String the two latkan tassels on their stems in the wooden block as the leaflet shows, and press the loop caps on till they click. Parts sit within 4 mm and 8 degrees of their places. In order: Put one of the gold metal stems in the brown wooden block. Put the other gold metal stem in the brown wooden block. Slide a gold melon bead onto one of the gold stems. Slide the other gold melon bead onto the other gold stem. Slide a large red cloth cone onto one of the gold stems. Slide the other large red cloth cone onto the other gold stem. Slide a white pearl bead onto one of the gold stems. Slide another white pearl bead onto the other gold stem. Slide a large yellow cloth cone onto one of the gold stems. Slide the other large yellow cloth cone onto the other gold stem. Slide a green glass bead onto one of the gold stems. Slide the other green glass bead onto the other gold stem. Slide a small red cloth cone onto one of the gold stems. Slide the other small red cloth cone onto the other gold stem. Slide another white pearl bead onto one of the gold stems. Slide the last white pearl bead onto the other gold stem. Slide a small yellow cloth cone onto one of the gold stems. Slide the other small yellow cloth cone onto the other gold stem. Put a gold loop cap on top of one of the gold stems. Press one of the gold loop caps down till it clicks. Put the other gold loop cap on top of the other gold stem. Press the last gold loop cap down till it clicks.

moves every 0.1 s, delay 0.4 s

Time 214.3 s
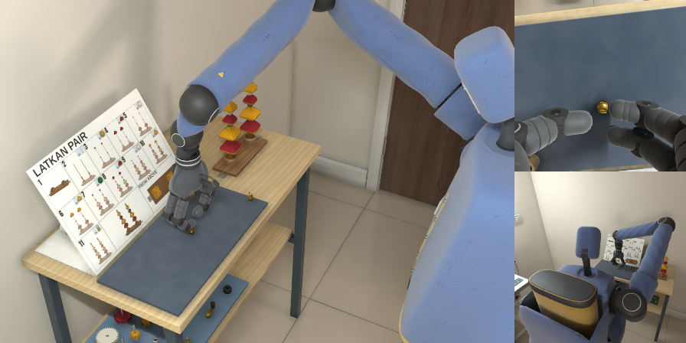C537 R462783575500600500440500420016t500480659i515518660m485518660e541654640

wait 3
R501504498
R501510498
R501518499
R500521499500501500500
R501518499e494512501
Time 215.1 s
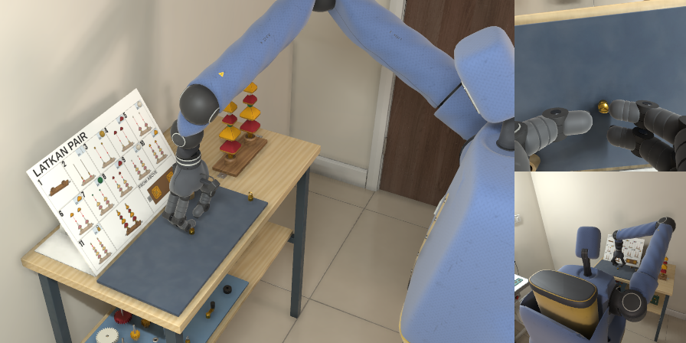C537 R462783575500600500440500420016t500480659i515518660m485518660e541654640

R501511499500500500500
hold
R500500499
Rt500504500i500496500m500496500
Rt500505500i500495500m500495500
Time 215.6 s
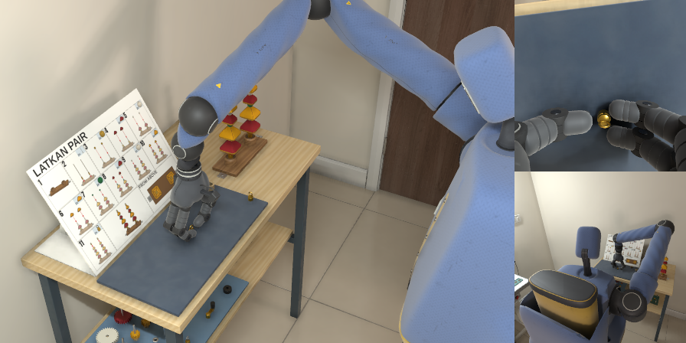C537 R462792575500600500439500421016t500480659i515518660m485518660e538660641

Rt500505500i500495500m500495500
Rt500504500i500495500m500495500
Rt500503500i500495500m500495500
Rt500500501i500495500m500495500
Rt500500499i500500499m500500499
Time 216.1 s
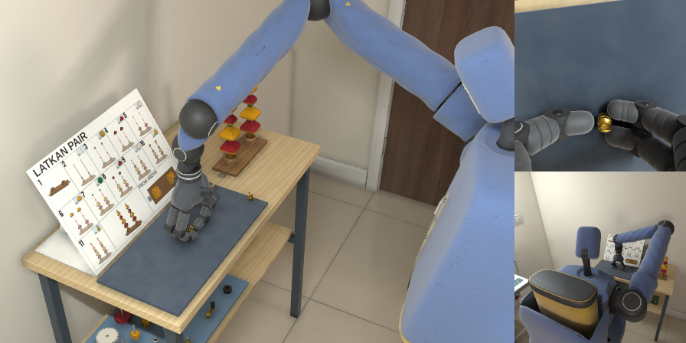C537 R462793575500600500440500420010t500483658i515515660m485516660e538660641

Rt500501499i500500499m500499499
Rt500502498
Ri500499500
hold
Rt500502500
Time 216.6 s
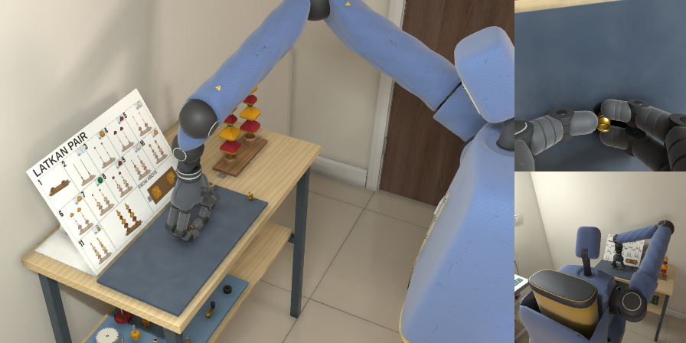C537 R462793575500600500440500420002t500486659i515510660m485511661e538660641

hold
hold
R501495499i500498499m500498499
R501490499
R501482502
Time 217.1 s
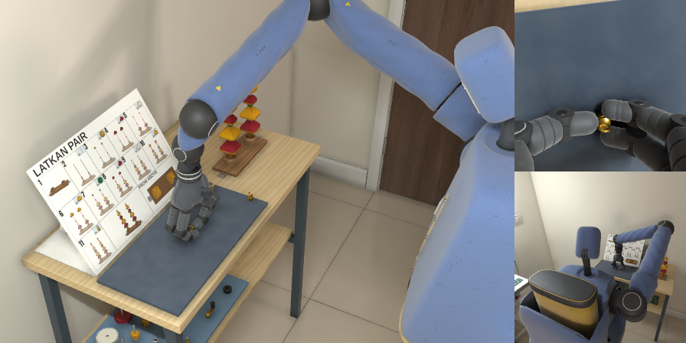C537 R462793575500600500440500420002t500486658i515511660m485511660e538660641

R503475506
R507469518500499500500e518482511
R510467529500498500500i500499500e525479517
R512465537500498500500e529480521
R514466539500498499500e530482522
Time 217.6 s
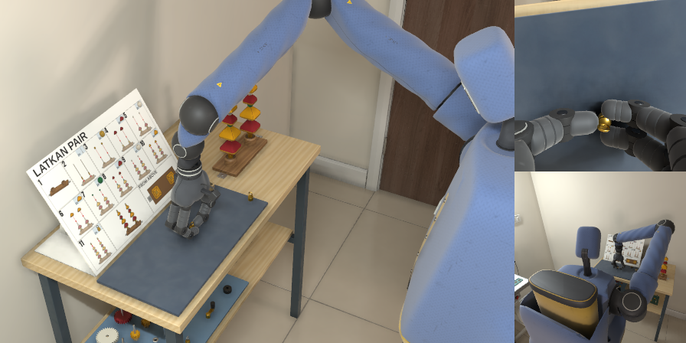C537 R462790575500600500440500420002t500486658i515510660m485511660e539658641

R514467539500498499500e530483520
R514467539501498500500e530483518
R514467539501498500500i500498499e531483517
R514467538500497499500t500502499e530484515
R514466539500497499500e530485513
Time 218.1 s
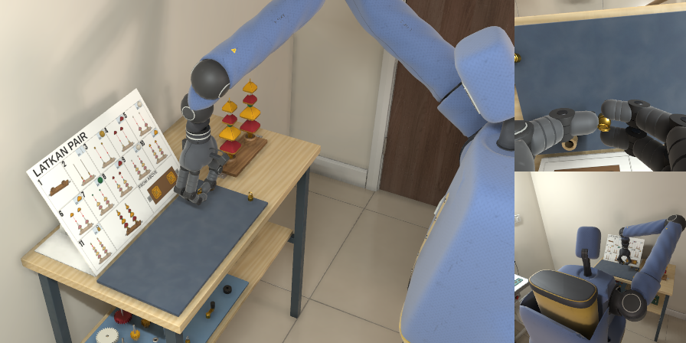C537 R468772591500600499442499419001t500486658i515510660m485511660e554647650

R513467539501498499500e529486511
R513467539501498500500m500497499e528487510
R514467538501498499500e527487509
R514467538501498499500e526487507
R513467538501498500500e525488505
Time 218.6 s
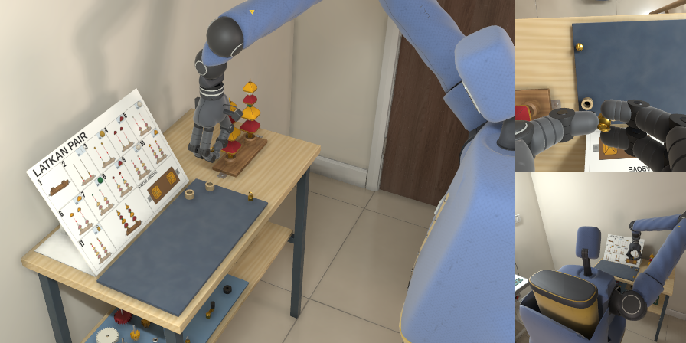C537 R474757610500600499445499416001t500487658i515510660m485511660e572638660

R514468541501498500500e525489505
R515471541501498499500e523491504
R515477544501498499500e521494506
R516485545501498499500e520497508
R517492548501498500500e519501511
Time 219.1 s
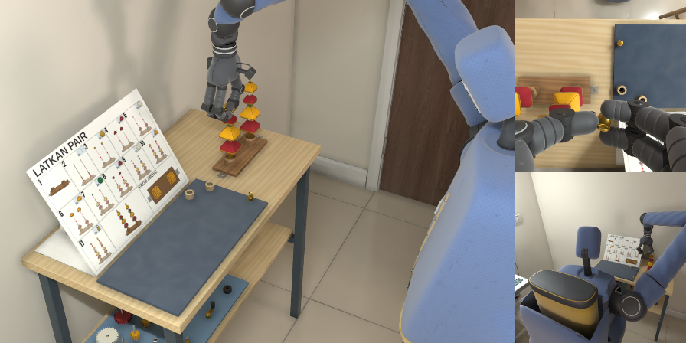C537 R483738634500600499449499414001t500487658i515510660m485510660e588630665

R517500547501497500500e517505512
R515504542e513507511
R512505535501499499500e509507510
R508504524501499499500e505505507
R506502514
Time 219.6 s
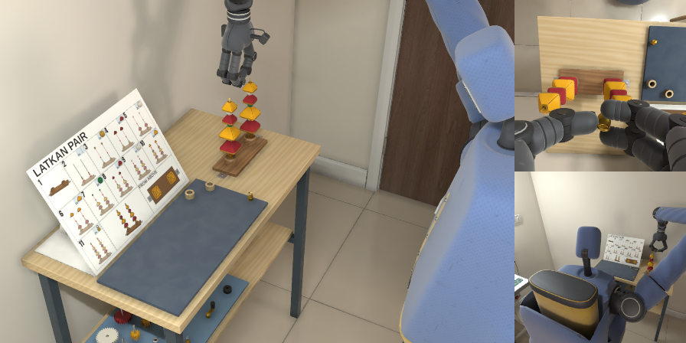C537 R491728658500600499452499412001t500487658i515510660m485510660e602627669

R503500504m500499500
hold
hold
R501499499501498500500m500498499
R501501500501497500500
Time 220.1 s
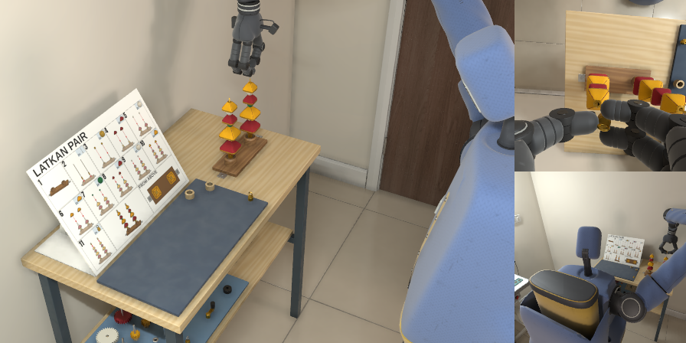C537 R497731675500600499455500411001t500487658i515510660m485510660e607630673

R502503500501494499500
R502504500501492498500
R502505500502493499500
R502506500502495499500
R502507499
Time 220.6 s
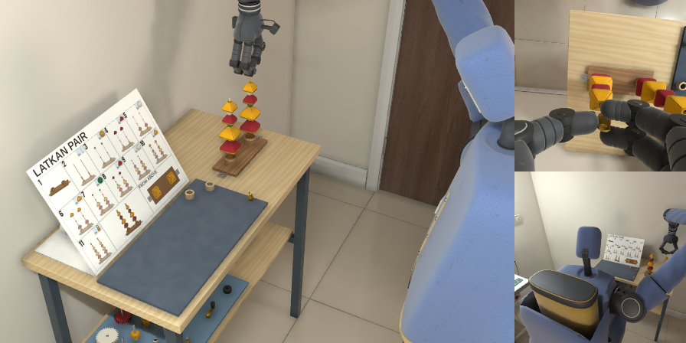C537 R497731676500600500457501410001t500487658i515510660m485511660e607629673

R500507498500499500500
R500507499
R500505499
R501503498
R501503498i500499500
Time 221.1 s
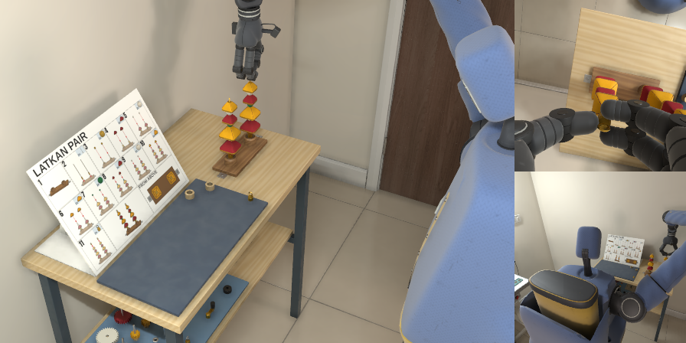C537 R498734676503600503467504406001t500487658i515510660m485511660e606630673

Rt500499500i500502500m500501500
Rt500495500i500507500m500506500
Rt500492500i500510500m500509500
Rt500493500i500510500m500509500
Ri500508500m500507500
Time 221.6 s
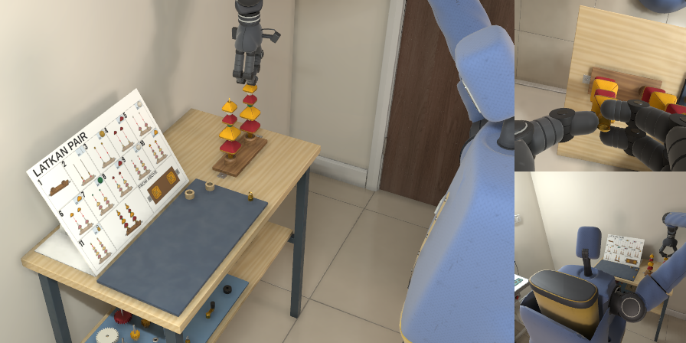C537 R498738676503600503467503406001t500487658i515510660m485511660e606632674

Rm500505500
Ri500502500m500502500
Ri500499500m500499500
hold
hold
